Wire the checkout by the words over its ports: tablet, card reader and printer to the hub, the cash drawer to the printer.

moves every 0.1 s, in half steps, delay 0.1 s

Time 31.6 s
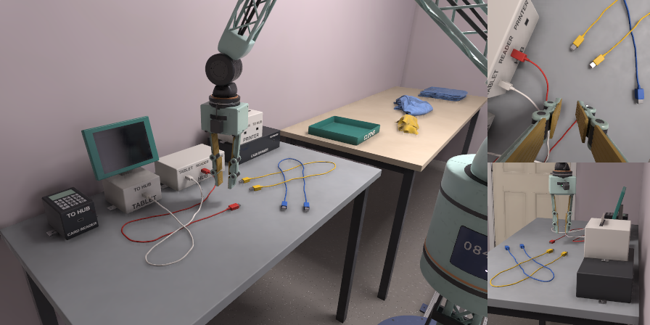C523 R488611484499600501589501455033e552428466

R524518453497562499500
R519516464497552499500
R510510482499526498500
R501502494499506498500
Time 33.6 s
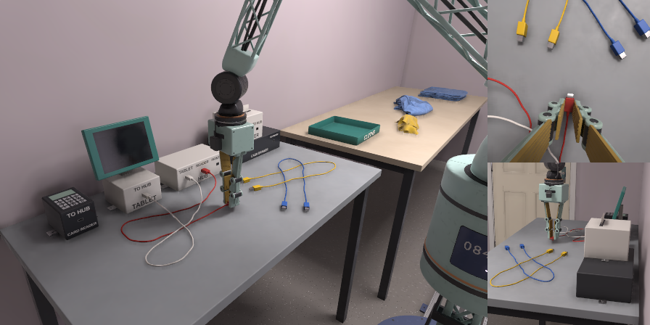C523 R492619473500600500562500421018e548431461

R421462451499452498500
R412478445500452500500
R408494443498452501500
R410500442499450503500
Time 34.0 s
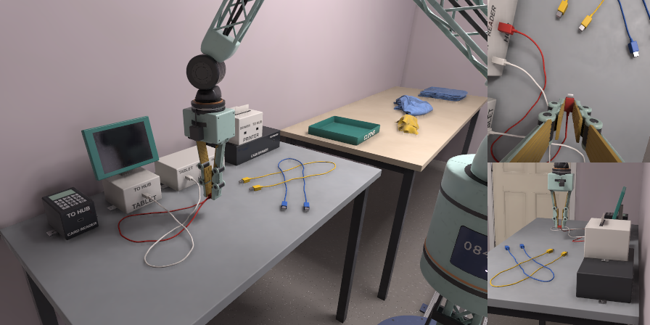C523 R474609462501600500586499450018e544433451

R408502443498450504500
R408502443498452504500
R406502444498452504500
R408504443498452504500
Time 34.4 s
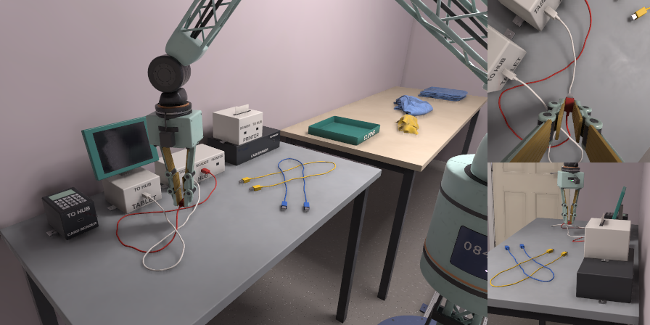C523 R456609452502600500598498480018e537440444

R410504442499452506500
R408502443499450506500
R406502444499450506500
R407504448498452504500
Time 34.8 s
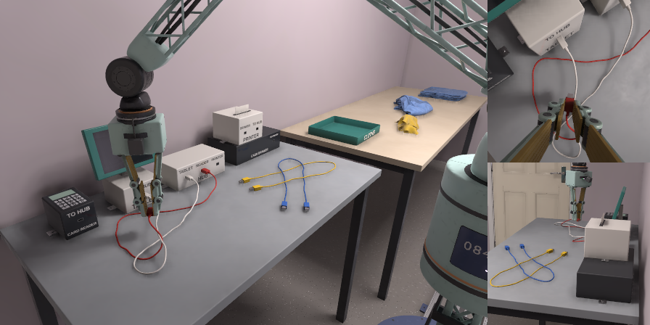C523 R434609438502600501598498522018e526456435

R404508455498452504500
R400512467498452504500
R401518488499452506500
R411522505499454506500
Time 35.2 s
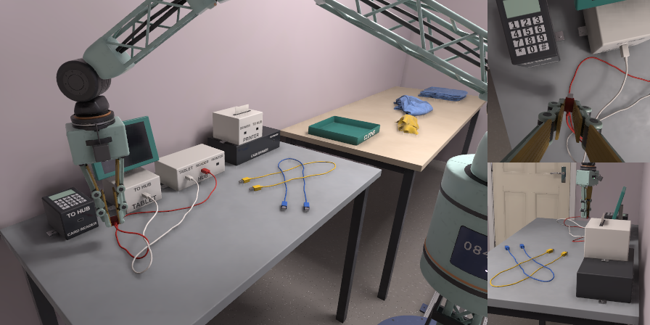C523 R416610430503600501586498552018e518470431

R429522520497462507500
R453520526499472506500
R477510520499486506500
R491504508
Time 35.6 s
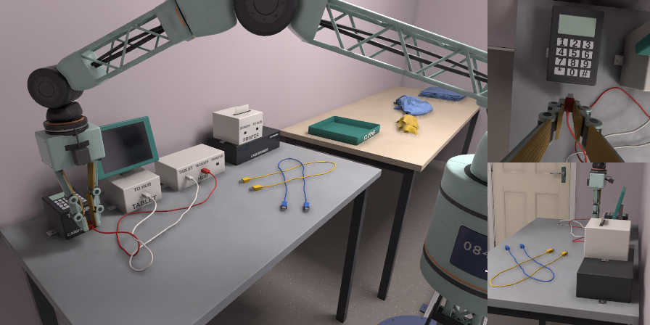C523 R401614432502600500567499574018e511489433

hold
hold
hold
hold
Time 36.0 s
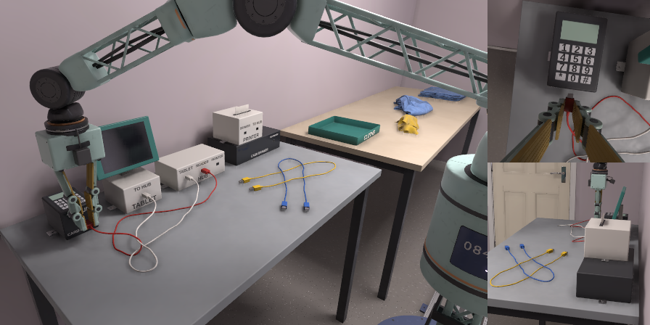C523 R400614433500600500566500575018e511489434

R495502503
R492502505
R491502508
R491500508
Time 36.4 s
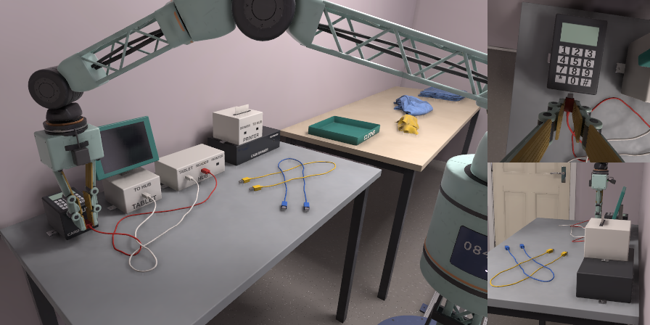C523 R399615434500600500566500575018e511490434

R490500507
R492502505
R493502507
R491500508
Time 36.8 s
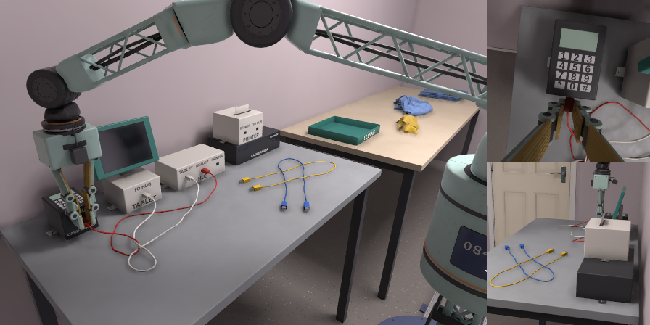C523 R397615436500600500566500575018e509494435

R488500510
R486500511
R484500513
R483500514
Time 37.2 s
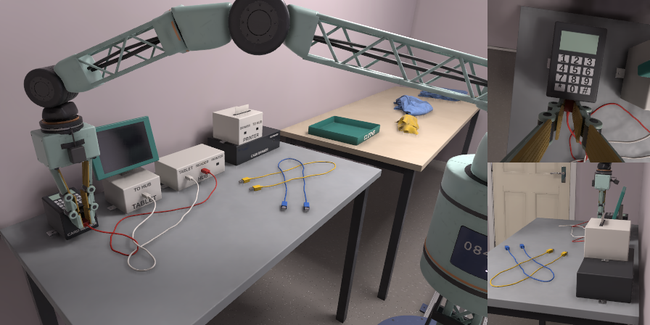C523 R396615436502600499566500575018e509497436

R481500515
R489500509
R493500504
R497500502
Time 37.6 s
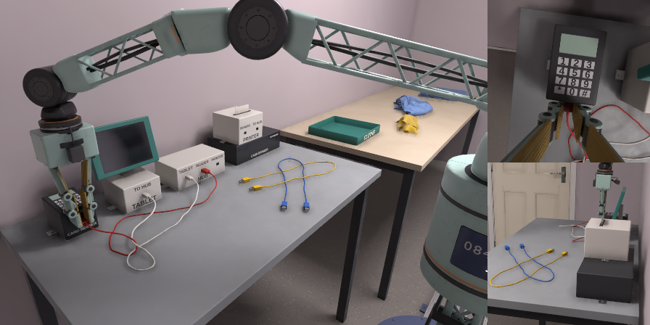C523 R396615437501600499566500575018e508498436

R500500500
R503500501
hold
hold
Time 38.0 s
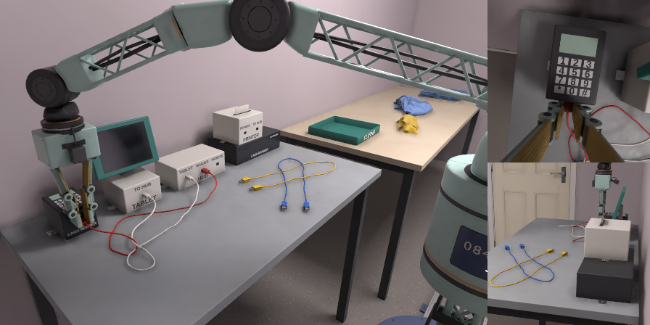C523 R396615437499600500566501575018e509495436

hold
R500500500500500500500
hold
hold
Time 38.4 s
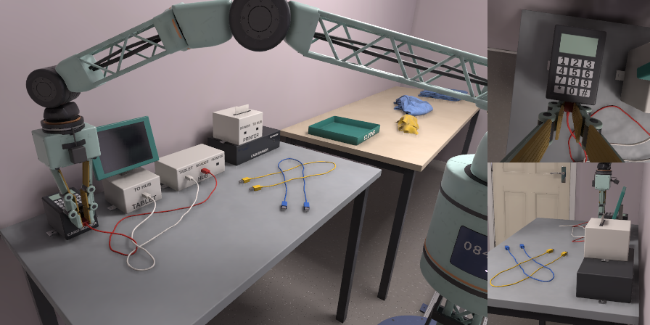C523 R396615437499600500566501575018e509495436

hold
R500500500500500500513
hold
hold
hold
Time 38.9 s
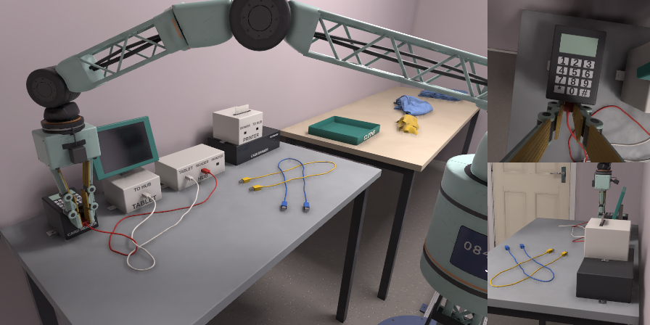C523 R396615437499600500566501575031e509495436

hold
hold
R504498500
R519482497502500499500
R542466499
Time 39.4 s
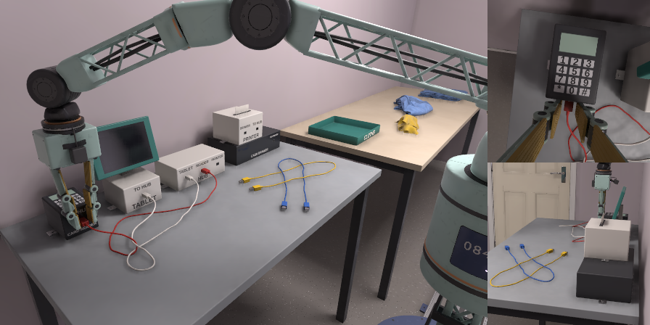C523 R396615437499600500566501575031e509495436

R566464514500494500500
R585476536499488498500
R594488549499482498500
R594494556501476497500
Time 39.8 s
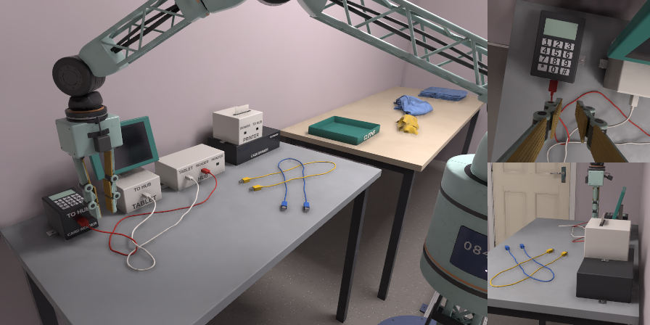C523 R414608442498600500559501580031e520468439

R591498560500474496500
R590500558500474496500
R591500560501474494500
R590500558501474494500
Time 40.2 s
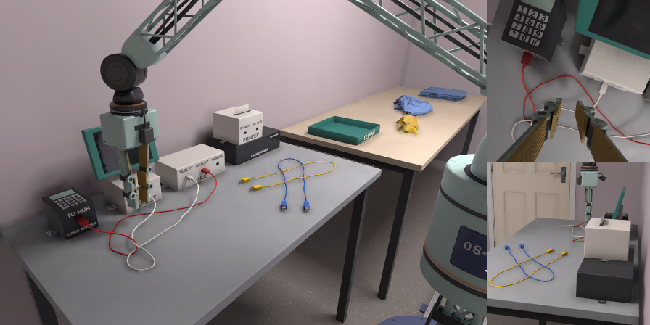C523 R431608453498600500545501589031e527455445

R589502559501474494500
R591502560501474494500
R591502560501474494500
R589502559502474496500
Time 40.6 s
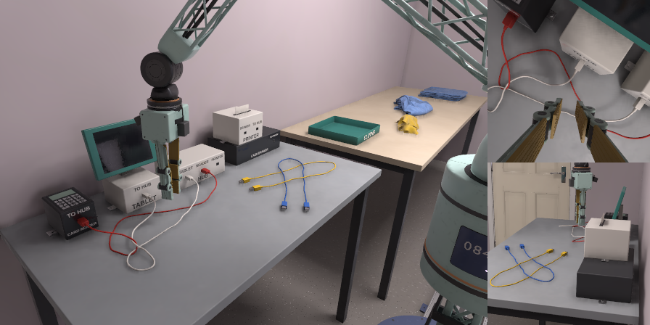C523 R453609468498600500524501597031e538441454

R589502559502474496500
R590500558500474496500
R589502559500474496500
R590502561502474496500
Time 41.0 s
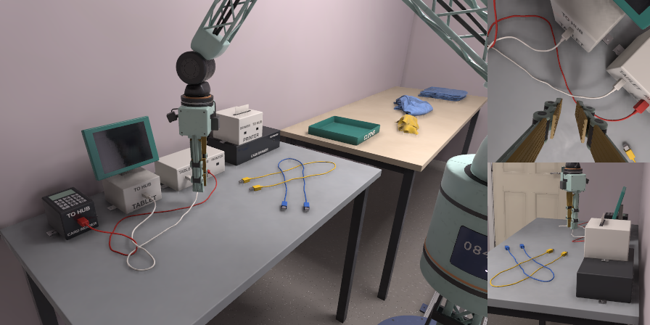C523 R471609479498600499507501600031e544434461

R590502558502474496500
R590502558501474494500
R589504559501474494500
R589506559502474496500
